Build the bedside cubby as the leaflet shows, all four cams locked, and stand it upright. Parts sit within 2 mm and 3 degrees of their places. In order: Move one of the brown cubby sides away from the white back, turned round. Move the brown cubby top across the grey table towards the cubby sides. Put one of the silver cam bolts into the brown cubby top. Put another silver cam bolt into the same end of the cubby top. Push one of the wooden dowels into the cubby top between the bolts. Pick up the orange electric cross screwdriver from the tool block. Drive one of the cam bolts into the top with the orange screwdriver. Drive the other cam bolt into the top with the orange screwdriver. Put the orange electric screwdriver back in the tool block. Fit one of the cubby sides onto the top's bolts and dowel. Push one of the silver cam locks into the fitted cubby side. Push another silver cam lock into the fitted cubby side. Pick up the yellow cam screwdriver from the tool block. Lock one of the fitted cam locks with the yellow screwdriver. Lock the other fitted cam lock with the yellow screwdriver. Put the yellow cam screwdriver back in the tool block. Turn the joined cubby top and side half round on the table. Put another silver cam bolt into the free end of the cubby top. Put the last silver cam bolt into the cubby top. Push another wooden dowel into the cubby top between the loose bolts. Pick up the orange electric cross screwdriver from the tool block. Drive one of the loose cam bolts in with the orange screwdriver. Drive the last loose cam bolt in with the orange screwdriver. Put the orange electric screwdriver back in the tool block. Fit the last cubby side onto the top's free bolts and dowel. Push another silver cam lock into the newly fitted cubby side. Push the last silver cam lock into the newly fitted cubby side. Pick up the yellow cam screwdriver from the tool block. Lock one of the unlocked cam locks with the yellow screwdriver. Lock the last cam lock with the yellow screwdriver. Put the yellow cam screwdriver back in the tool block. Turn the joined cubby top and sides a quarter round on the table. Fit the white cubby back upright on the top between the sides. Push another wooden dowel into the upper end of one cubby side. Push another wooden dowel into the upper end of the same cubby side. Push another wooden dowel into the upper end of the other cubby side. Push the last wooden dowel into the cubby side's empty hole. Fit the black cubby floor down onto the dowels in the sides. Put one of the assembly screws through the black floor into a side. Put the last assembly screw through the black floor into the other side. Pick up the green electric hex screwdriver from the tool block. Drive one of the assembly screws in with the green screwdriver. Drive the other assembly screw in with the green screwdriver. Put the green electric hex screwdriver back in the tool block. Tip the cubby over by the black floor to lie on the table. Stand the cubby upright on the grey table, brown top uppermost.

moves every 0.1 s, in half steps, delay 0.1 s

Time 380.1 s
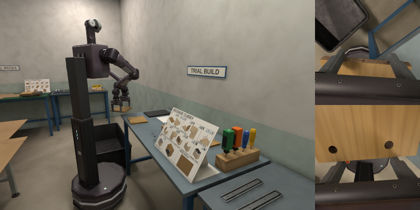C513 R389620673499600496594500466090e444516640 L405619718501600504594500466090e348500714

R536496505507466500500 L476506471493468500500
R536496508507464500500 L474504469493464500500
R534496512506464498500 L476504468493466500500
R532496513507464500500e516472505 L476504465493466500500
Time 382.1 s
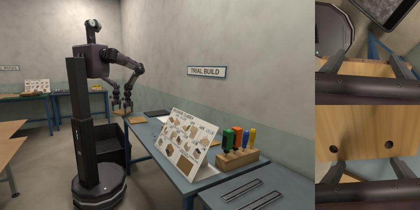C513 R422625675503600498551500586090e457504637 L382625699497600502551500586090e324514715

R494498525504462505500e492504506 L515496456498464494500
R490498523502462506500e491508504 L516496458498462494500
R487500522502460506500e489508506 L519496458498462494500
R486502521502460506500 L520496457498462494500
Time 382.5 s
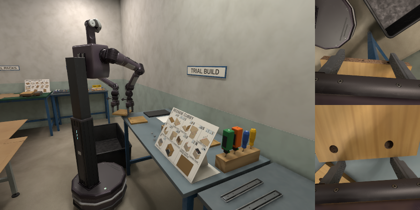C513 R426625680503600499525500597090e456505637 L380626692497600501525500597090e322518713

R483500520502460506500e486504511 L523496460500462493500
R479500518502460506500e486512505 L524496462501462494500
R478502517499462506500e481506512 L526496465501462494500
R476502515499460506500e479504516 L529496466501462494500
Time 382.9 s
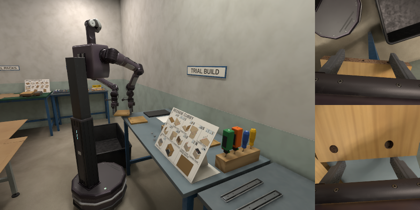C513 R427627685504600500493500600090e453506639 L381627682496600500494500600090e322524708

R475502514499460506500e482510509 L530496470501462494500
R473504510499462506500 L530498470501464494500
R473508508499464506500 L532500476502466493500
R474512502499476506500 L528506487502478493500
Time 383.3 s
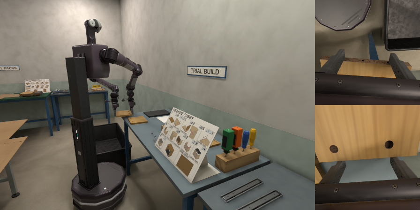C513 R427627690503600501470500595090e450506641 L383628675496600499470500595090e323528705

R475518494498488507500e483522500 L522512499504490495500
R476522491e484530495 L518516507
R477524490e482528496 L518514507
R483514490e487518500 L511506504
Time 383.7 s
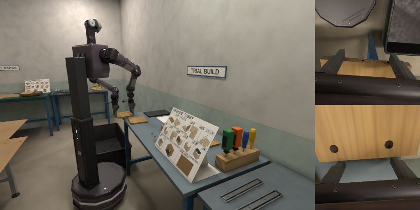C513 R427631691503600501460500592090e447510641 L384632673497600499461500592090e324531702

R491504494 L504498502501498494500
R498502497 L496498498
R504498499 L492494496
R506478501 L489478496502500499500
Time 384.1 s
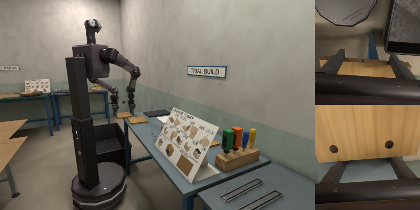C513 R427633691501600501460500591090e446512641 L384633672499600499460501592090e322531702

R504458499 L495460496
R500450497 L499452498e499484516
R500454497 L499454498
R500472500 L499472498
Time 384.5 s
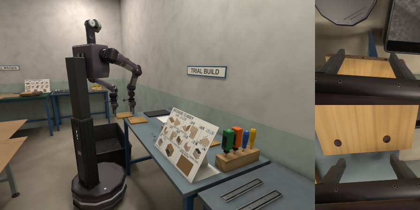C513 R428626692500600500459500591090e451507640 L382626672500600500460500592090e320529705

hold
hold
hold
hold
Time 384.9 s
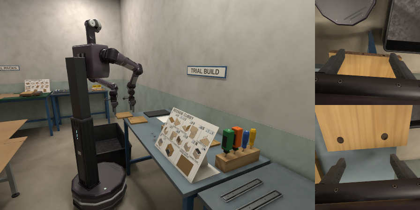C513 R428623692500600500459500591090e452505640 L382623672499600500460500592090e320528706

hold
L501498494
hold
R500498497 L502500496
hold
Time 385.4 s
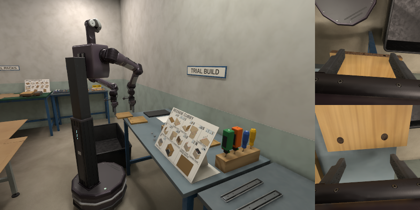C513 R428623692500600500459500591090e452505640 L383623672499600500460500592090e320528705

hold
L499498498
R499488498 L499488498
R499472498 L500472500
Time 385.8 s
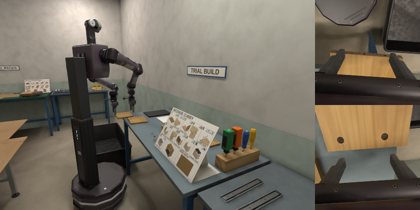C513 R428623692500600500459500591090e452505640 L383623672499600499460500592090e321528705

R499450498 L500450500
R500428497 L499428498e512470523
R499426496 L499428498e522456533
R500442497 L499442498e524456529
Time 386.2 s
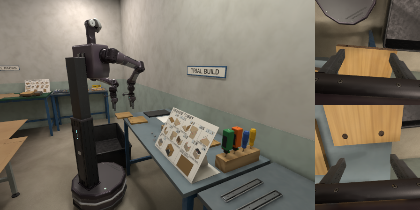C513 R428608692500600501459500591090e458497638 L383609672500600500460500592090e322522710

R500464497 L499464498e519470518
R499484498 L499484498
hold
hold
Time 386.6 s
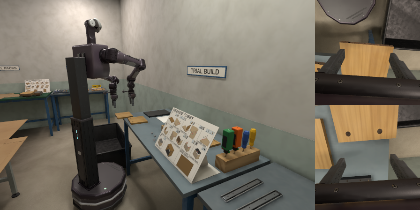C513 R428604692500600500459500591090e460494638 L383604672499600500460500592090e324518713

B500499499
B501493493
B502482481
B503470467
B504459456
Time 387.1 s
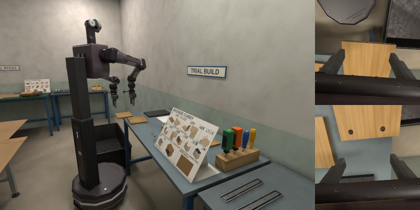C513 R432604689501600500461500592090e464494634 L386604670500600499462501593090e330518712

B505450447
B506445442
B505443440
B504445441
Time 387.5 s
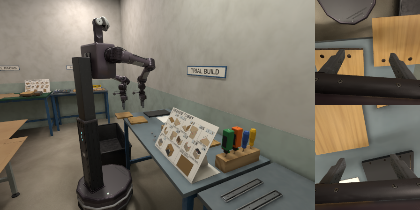C513 R464604663500600500477500597090e485494604 L416604652499600500477500597090e366518702

B504449445
B504456452
B504465462
B503477474
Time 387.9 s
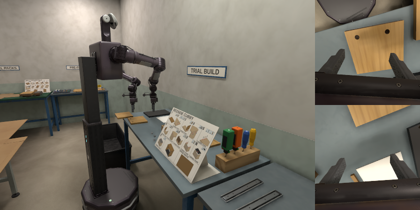C513 R494604628500600501495499600090e505494565 L445604626499600500496500600090e407518684

B501489487
B502494492
B508488484
B515475470
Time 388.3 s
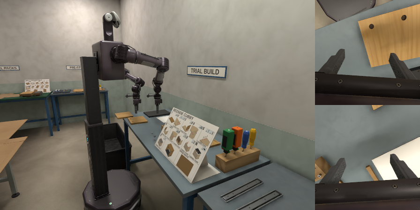C513 R499604621500600500499500600090e507494559 L450604620499600500500500600090e412518681

B521463455
B526453444
B528448438
B528446436
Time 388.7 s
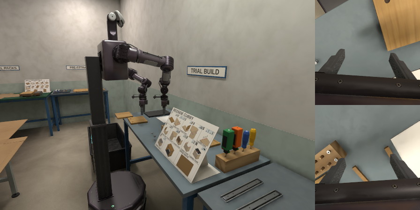C513 R519604599501600500511500599090e519494536 L470604605499600500512500599090e442518669

B527448438
B525454444
B521462453
B515472464
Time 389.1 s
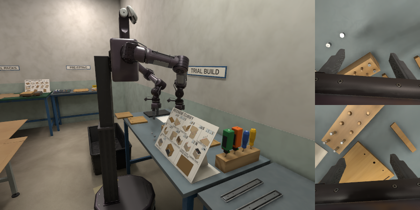C513 R545604561500600500530500595090e533494499 L498604575499600500531500595090e481518645

B509483478
hold
hold
hold
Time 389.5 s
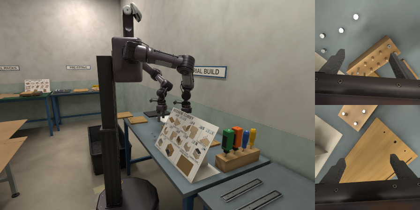C513 R552604544500600501537499593090e535494485 L507604562499600501538500593090e494518634

hold
L503500492
R503502490500500500500
hold
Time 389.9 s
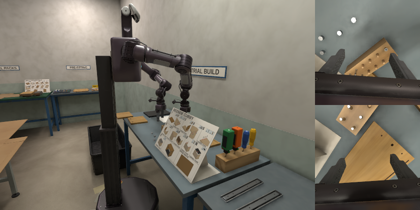C513 R551604547501600500537500593090e535494486 L505604565499600500538500593090e494518634

hold
R496496503
hold
R501500494500502500500 L504498501500502500500
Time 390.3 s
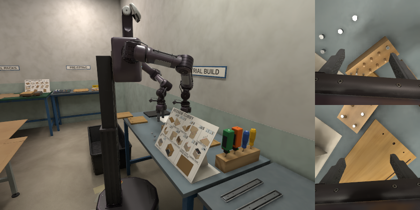C513 R551604546501600500537500593090e535494486 L506604564499600500538500593090e494518634

R509508477500508500500 L524498501500508500500e519480496
R522514458500516500500 L546500502500516500500e533462492
R534520438500526500500 L570500503500526500500e542450485
R542526427500532500500 L586498505500532500500e539456481
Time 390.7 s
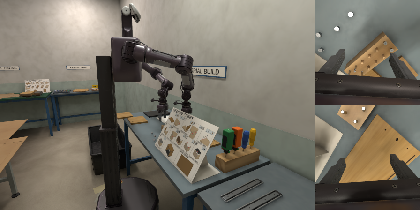C513 R554606541501600499542500591090e535495483 L511604565499600500544500590090e498514633

R545528421500532500500 L592496508500532500500e531468478
R545526421500532498500 L589498510500532500500e528474473
R542524423500534498500 L588502509500534498500
R542526423500534500500 L582508509500534498500
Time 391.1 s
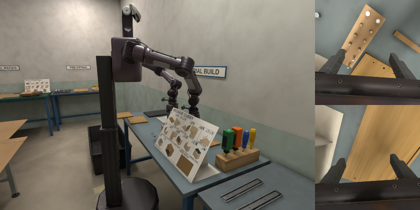C513 R564612524501600499563500577090e533497473 L531604566499600501564500577090e505506629

R544526423500532500500 L568520507500532500500
R542526423500532500500 L552538507500532500500
R542526425500534498500 L530558504500534498500
R542524429500532498500 L514568502500532498500
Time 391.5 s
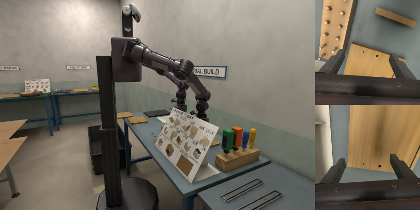C513 R574618507500600499581500559090e531501468 L547609568499600501581501558090e509505620

R532518444498524500500 L504560503498524498500
R519510462498516500500 L498542502498516498500
R506502485 L496520503500508498500
R500498498500502498500
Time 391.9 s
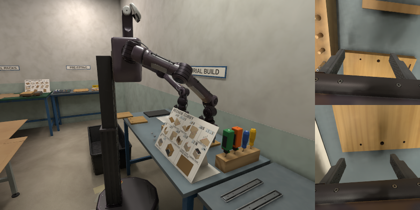C513 R582623494500600499591501542090e530506469 L549622568500600501591500542090e509510614

L498498502500500500500
hold
hold
hold
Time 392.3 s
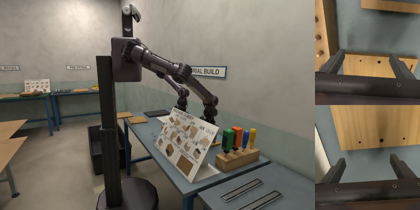C513 R583623494501600499591500541090e529506469 L549623568500600501591500540090e509511613

R496496501
R496496503 L496498503
R496496503 L495498505
L497498504
hold
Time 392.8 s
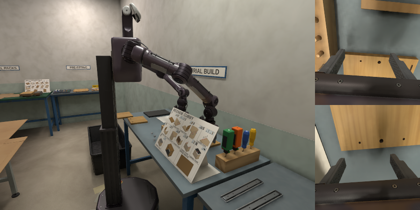C513 R582623494501600499591500541090e529506469 L549623568500600501591500540090e509511614

hold
R496506501 L498508500
R498516502 L498518500
R498526502 L498528498
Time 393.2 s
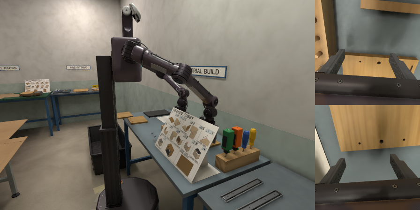C513 R582624494501600499591500541090e529506469 L549624568500600501591500541090e509511613

R496532499 L500532498
R496532499500500500500 L498534500
R496528501 L498528498
R493514509 L499516494
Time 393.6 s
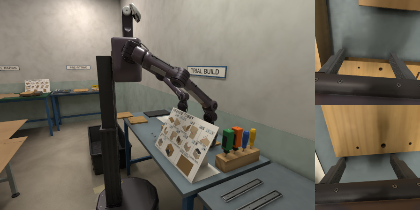C513 R583632494500600499591500541090e528512476 L550632568499600501591500541090e507515608

R488500515 L504504486
R488496517 L504498484
R485496524 L505494476
R484486526 L507484477
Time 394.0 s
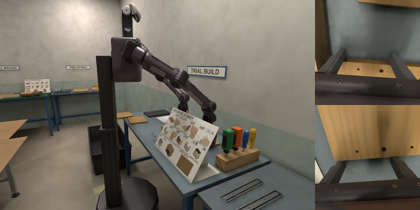C513 R582633495501600497591500541090e527514479 L550633567499600502591500541090e507517604

R486474526 L507472477
R486466528 L507462477
R484468528 L503462476
R486478528 L505472476
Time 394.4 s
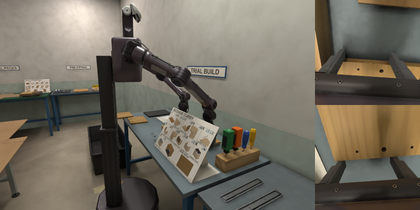C513 R582629495501600496591500540090e528510474 L550629567498600504592500540090e508515605

hold
R486494528
hold
hold
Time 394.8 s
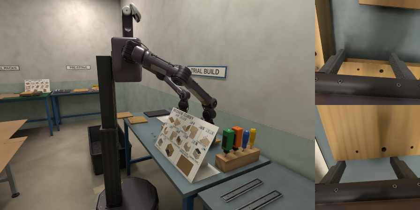C513 R582627495501600496591500540090e529509472 L550628567498600503592500540090e508514607

R486480528 L505476476
R486464528 L505458476
R488446529e512464483 L507440477
R488432529 L507428477
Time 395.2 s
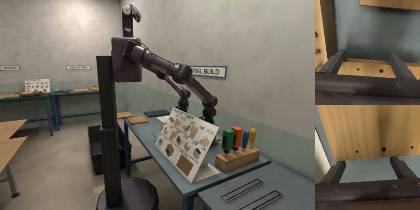C513 R582623495501600496591500540090e529507470 L550623567498600504592500540090e509512609

R488426529 L507422477
R486428528 L505422476
R488440529 L507434477
R490456529 L507450477
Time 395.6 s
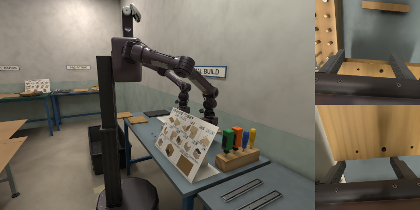C513 R582608495501600496591500540090e531497462 L550609567498600504592500540090e510506615

R488474529 L507468477
hold
hold
hold
